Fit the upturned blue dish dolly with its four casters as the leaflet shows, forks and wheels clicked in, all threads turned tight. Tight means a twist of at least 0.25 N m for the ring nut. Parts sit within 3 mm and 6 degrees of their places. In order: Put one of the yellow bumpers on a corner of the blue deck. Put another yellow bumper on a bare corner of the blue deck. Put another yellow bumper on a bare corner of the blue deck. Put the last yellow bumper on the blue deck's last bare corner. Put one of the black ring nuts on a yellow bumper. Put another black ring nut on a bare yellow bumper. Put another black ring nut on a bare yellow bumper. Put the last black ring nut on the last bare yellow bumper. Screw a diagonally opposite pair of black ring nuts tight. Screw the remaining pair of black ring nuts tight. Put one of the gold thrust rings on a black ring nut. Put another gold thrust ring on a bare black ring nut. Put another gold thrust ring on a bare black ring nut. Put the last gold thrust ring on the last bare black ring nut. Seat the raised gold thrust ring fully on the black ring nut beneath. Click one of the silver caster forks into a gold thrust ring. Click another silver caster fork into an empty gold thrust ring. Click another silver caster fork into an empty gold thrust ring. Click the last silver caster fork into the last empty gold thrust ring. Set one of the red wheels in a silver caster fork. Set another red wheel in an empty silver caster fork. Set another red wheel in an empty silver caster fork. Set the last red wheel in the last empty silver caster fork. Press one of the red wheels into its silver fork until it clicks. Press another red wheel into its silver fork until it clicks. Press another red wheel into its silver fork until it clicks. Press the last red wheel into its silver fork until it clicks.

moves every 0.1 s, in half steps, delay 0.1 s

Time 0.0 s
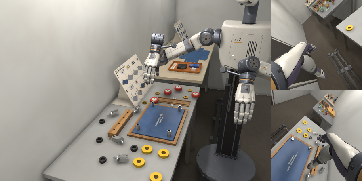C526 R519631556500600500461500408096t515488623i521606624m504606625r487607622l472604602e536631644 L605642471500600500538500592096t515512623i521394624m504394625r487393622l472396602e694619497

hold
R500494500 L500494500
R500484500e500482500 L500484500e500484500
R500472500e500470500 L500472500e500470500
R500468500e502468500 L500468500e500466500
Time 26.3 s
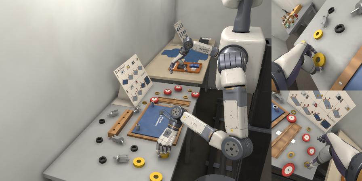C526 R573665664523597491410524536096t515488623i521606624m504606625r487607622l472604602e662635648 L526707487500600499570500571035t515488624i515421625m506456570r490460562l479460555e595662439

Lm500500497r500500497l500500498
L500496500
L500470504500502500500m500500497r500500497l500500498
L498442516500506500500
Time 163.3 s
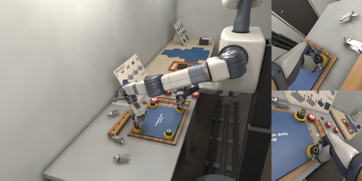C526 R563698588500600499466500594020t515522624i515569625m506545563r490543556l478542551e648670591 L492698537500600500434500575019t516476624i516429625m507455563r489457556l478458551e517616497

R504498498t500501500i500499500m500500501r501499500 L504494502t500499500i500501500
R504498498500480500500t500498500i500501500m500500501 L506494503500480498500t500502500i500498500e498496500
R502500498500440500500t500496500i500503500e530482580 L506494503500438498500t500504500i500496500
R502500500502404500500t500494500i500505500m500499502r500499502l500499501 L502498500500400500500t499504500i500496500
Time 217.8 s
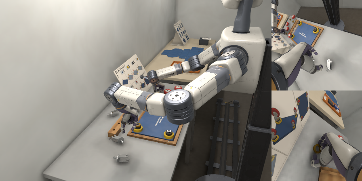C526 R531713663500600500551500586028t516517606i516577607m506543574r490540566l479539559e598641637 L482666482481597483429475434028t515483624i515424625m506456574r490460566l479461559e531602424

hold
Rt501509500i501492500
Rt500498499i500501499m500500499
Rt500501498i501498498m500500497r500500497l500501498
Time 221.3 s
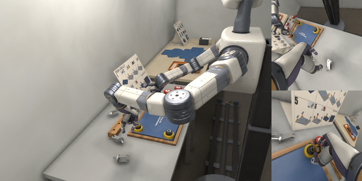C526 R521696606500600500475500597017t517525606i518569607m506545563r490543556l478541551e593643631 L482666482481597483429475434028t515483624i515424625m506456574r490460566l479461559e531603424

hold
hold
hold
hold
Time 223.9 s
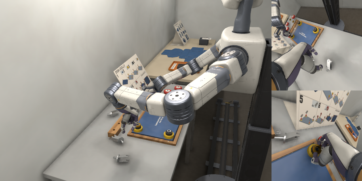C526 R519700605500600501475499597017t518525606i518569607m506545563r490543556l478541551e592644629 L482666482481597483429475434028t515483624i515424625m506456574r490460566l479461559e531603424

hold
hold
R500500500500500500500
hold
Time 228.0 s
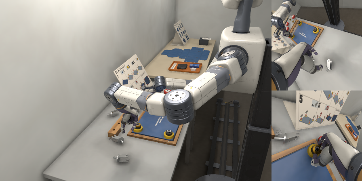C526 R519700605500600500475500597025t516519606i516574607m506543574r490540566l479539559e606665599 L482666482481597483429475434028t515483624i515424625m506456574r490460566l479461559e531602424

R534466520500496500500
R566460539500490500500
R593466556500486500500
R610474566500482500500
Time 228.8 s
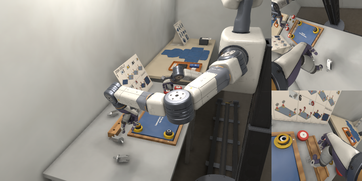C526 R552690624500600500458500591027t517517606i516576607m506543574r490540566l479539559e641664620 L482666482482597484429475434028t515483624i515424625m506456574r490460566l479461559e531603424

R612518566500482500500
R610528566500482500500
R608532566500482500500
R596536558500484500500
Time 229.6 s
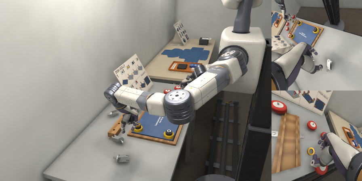C526 R586700644500600500441500581027t517517606i516576607m506543574r490540566l479539559e683637634 L482666482481597484429475434028t515483624i515424625m506456574r490460566l479461559e531603424

hold
hold
hold
hold
R489520491e486516499
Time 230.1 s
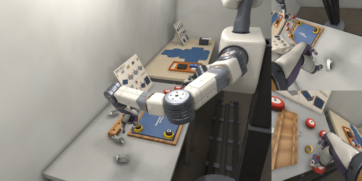C526 R588701645500600500441500581027t517517606i516576607m506543574r490540566l479539559e684635634 L482666482482597483429475434028t515483624i515424625m506456574r490460566l479461559e531603424

R479540486500500498500e477534488
R479552486e476540481
R487548491
R494538495
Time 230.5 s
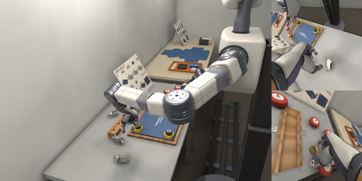C526 R585708643501600500441500581027t517517606i516576607m506543574r490540566l479539559e681640632 L482666482481597483429475434028t515483624i515424625m506456574r490460566l479461559e531603424

R498528498
hold
R500506500
hold
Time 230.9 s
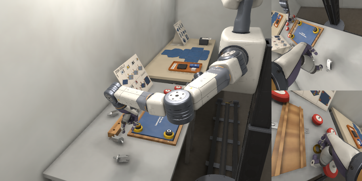C526 R584713642501600500441500580027t517517606i516576607m506543574r490540566l479539559e680643629 L482666482481597483429475434028t515483624i515424625m506456574r490460566l479461559e531603424

hold
Rt500505500i500495501
Rt500508501i500496501
Rt500503500i500497500m500500499r500500499l500500499
Rt501504499i501496499m500500497r500500497l500500497
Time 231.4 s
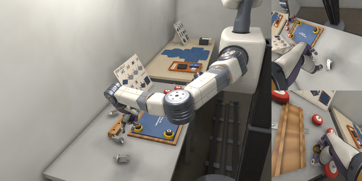C526 R584713642500600500441500581020t516523607i517572608m506543574r490540566l479539559e680643629 L482666482481597483429475434028t515483624i515424625m506456574r490460566l479461559e531603424

Rt501505498i501494498
Rm500500497r500500497
Rt500506498i501494498m500500497r500500497l501501498
Rm500500497l501501498
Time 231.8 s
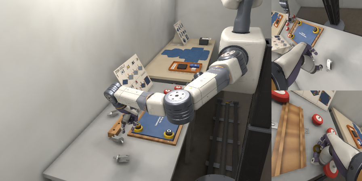C526 R584713642501600500441500581018t517525606i517571607m506544571r490540563l479540557e680644629 L482666482481597483429475434028t515483624i515424625m506456574r490460566l479461559e531603424

Ri501493498m500500497r500500497l501501498
Rt500506499m500500497r500500497l500500498
Rm500500497l500500498
Rm500500497r500501497l500500498
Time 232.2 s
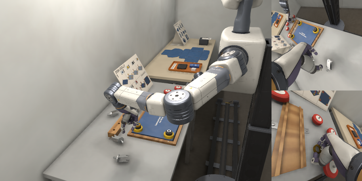C526 R584713642501600500441500581017t517525606i517570607m506544567r490540560l479540554e680644629 L482666482481597483429475434028t515483624i515424625m506456574r490460566l479461559e531603424

R500484498500498500500
R499454494m500501498l500501498
R487436470500494500500
R473440433500488500500i501494498m500501498r500501499
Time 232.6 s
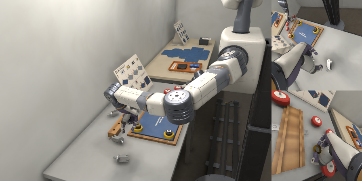C526 R584708642501600500440500580017t517525606i517570607m506544564r490541557l479541552e680642630 L482666482481597483429475434028t515483624i515424625m506456574r490460566l479461559e531603424

R458452399500480500500t500503499i501496499e467534489
R454462385500478500500i500497499m500500501r499502500l500500501e456546479
R450466382500476500500r499501501
R452472382500478500500i500496499
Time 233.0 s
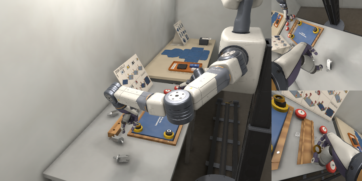C526 R576699623500600501431500572018t517525606i517570607m506545563r490542557l478542551e675647629 L482666482481597483429475434028t515483624i515424625m506456574r490460566l479461559e531603424

R452474382500476500500t500504499i501495499
R450476378498476500500i501496499r500500499
R450478378498476500500t500503499e425554446
R450480378500476500500i500497499r501500500e421548444
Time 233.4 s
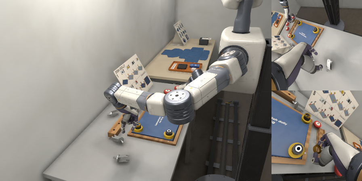C526 R566693597501600500419500559018t517525606i517570608m506545564r490542557l478541552e660661617 L482666482481597483429475434028t515483624i515424625m506456574r490460566l479461559e531603424

R450484380500476500500m500500501r500500501l501499501e422542440
R450488380500476500500e422538434
R450492380498478500500e425532432
R450496378498478500500e427524432
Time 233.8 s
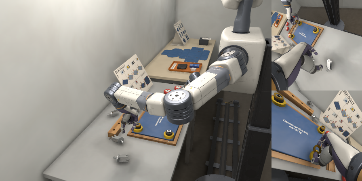C526 R557691577501600501412500547018t517525606i517570608m506545565r490542558l479541553e648667608 L482666482481597483429475434028t515483624i515424625m506456574r490460566l479461559e531603424

R451498376498476500500i501496498e427518430
R450500378500476500500t500504499m500500499r500500499l500501499e429512432
R452504380500476500500t500505499i501495498e433506433
R452506380500476502500i501494498m500500498r500501498e435502433
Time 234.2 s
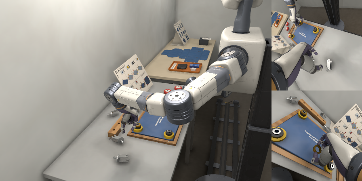C526 R547691554501600501406500533018t517525606i517570607m506545565r490542558l478541552e634671595 L482666482481597483429475434028t515483624i515424625m506456574r490460566l479461559e531603424

R456508387498478500500t501506499l500500499e440498439
R458506397498480500500t501507498i501493497e432492461
R465506416498484500500e427486484
R474506437500488502500t500507498e434484501
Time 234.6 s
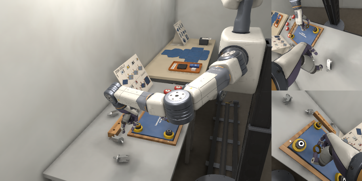C526 R539692533501600501402501519017t517525607i517570607m506545563r490543556l478541551e621671583 L482666482481597483429475434028t515483624i515424625m506456574r490460566l479461559e531603424

R484504460500492502500e453488505
Re477492504
R498500496498498500500t500505498i501495498
Rt499503499i500496499
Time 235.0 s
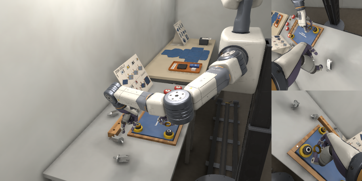C526 R536693526500600501401500515017t517525607i517570607m506545563r490543556l478541551e611668584 L482666482481597483429475434028t515483624i515424625m506456574r490460566l479461559e531603424

Rm500500501r500500501l501500501
Rm500500502r500499502
hold
hold
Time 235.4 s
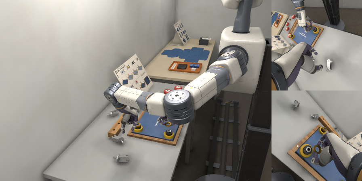C526 R536693526500600500401500514018t517525606i517570608m506545565r490542558l479541552e611668584 L482666482482597483429475434028t515483624i515424625m506456574r490460566l479461559e531602424

R502512484e488498501
R505524470e478494500
R506528464e476492499
R505520472e482494498
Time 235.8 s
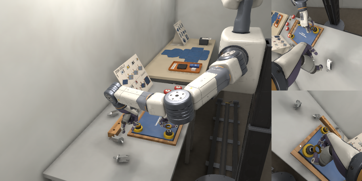C526 R536696522500600501401500514018t517525606i517570608m506545565r490542558l479541552e609667584 L482666482481597483429475434028t515483624i515424625m506456574r490460566l479461559e531603424

R504512484e488496499
R501504494
hold
hold
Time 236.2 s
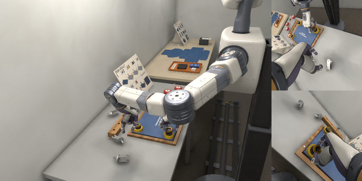C526 R537698520500600501401500514018t517525606i517570608m506545565r490542558l479541552e607667584 L482666482481597483429475434028t515483624i515424625m506456574r490460566l479461559e531603424

hold
R500502500
R500506500e493498507
R502510500e487494511
R500510500e484494514
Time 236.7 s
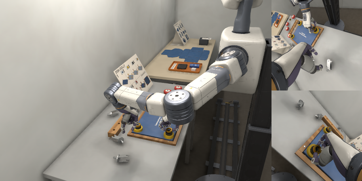C526 R537699520500600500401500514018t517525606i517570608m506545565r490542558l479541552e607667584 L482666482481597483429475434028t515483624i515424625m506456574r490460566l479461559e531603424

R500508502e489494511
R500506500e493498505
hold
hold
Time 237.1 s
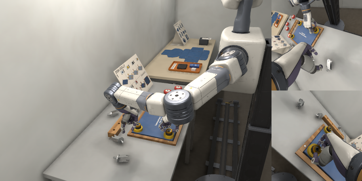C526 R537700520500600500401500514018t517525606i517570608m506545565r490542558l479541552e605666586 L482666482481597483429475434028t515483624i515424625m506456574r490460566l479461559e531603424

hold
Rt500502500i500497499m500500501l500500501
Rt500501500i500499500m500500501
Rt500499500i500501500m500500499l500500499
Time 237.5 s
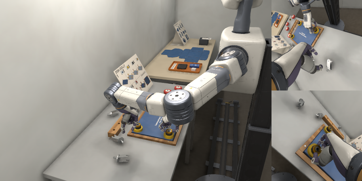C526 R537700520500600500401500514018t517524607i517570608m506545566r490542558l478541553e604666586 L482666482481597483429475434028t515483624i515424625m506456574r490460566l479461559e531603424

Rt500497500i500503500m500500499l500500499
Rt499494501i499505500
Rt499493500i499506500m500499504r500500502l500500502
Rt499496500m500500506l501497503
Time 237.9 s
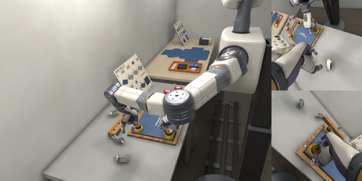C526 R537700520500600500401500514024t516520607i516574608m506545565r490542558l478541552e604666586 L482666482481597483429475434028t515483624i515424625m506456574r490460566l479461559e531603424

Ri500502500m500500506r500497504l501498505
Rm500500505r500497504
Rt501500500m500499504r500498504l500500503
R502496504l500500503
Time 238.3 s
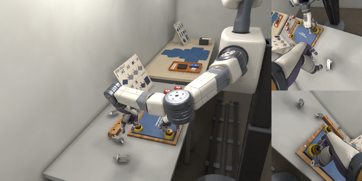C526 R537700520500600500401500514028t516517607i516577608m506544573r490539563l479539557e604666586 L482666482481597483429475434028t515483624i515424625m506456574r490460566l479461559e531603424

R506478517500506500500l500500502e490496515
R514460538500514500500r500501501e495496526
R529460573500528500500r500501501e518504540
R545472605500540500500r500501501e547512551
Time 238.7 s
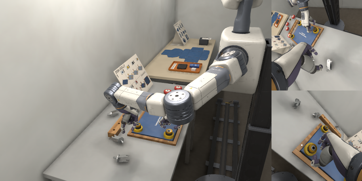C526 R539694526500600500403500523028t516517607i516577608m506543574r490540565l478539559e605666591 L482666482482597484429475434028t515483624i515424625m506456574r490460566l479461559e531603424

R554484622500546498500e562514559
R555484626500548500500e564508557
R553486626502548498500e564504557
R553488626502548500500e566500557
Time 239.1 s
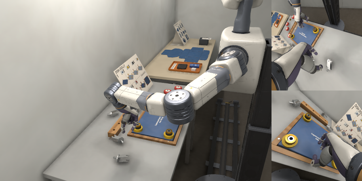C526 R550691550500600500414500551028t516517607i516577608m506543574r490540566l478539559e617668602 L482666482481597484429475434028t515483624i515424625m506456574r490460566l479461559e531603424

R553492626502548498500e569498555
R555494628502548498500e572494558
R555496628500548498500e573488556
R555496630502550500500e575482556
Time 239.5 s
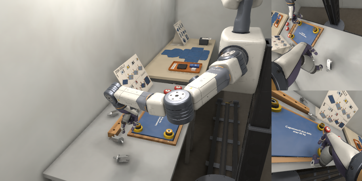C526 R559689571500600500431500573028t516517607i516577608m506543574r490540566l478539559e627667610 L482666482482597484429475434028t515483624i515424625m506456574r490460566l479461559e531603424

R553498626502548500500e573478552
R553500626502548500500e571474550
R553506626500548498500e573470548
R553508626500548500500e572466544
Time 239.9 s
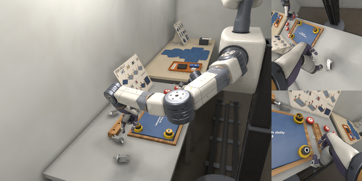C526 R571689598500600499461501592028t516517607i516577608m506543574r490540566l478539559e645662623 L482666482482597484429475434028t515483624i515424625m506456574r490460566l479461559e531603424

R553512626502548500500e572462542
R553512624502548500500e566462537
R553514626502548498500e563460533
R553514626500548498500e558462526
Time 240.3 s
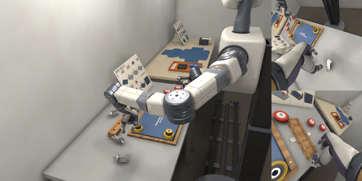C526 R581692622500600500492500600028t516517607i516577608m506543574r490540566l478539559e659654630 L482666482481597484429475434028t515483624i515424625m506456574r490460566l479461559e531603424

R553518626502546500500e552464522
R553520624502546500500e546464523
R554524622502546500500e536462524
R552524622500546500500e526468519
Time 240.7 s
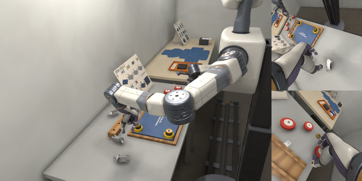C526 R590695643500600500519500598028t516517607i516577608m506543574r490540566l478539559e666649633 L482666482481597484429475434028t515483624i515424625m506456574r490460566l479461559e531603424

R547522609500542500500e519478512
R542518599500538500500
R532514576502530498500
R524510557502522498500
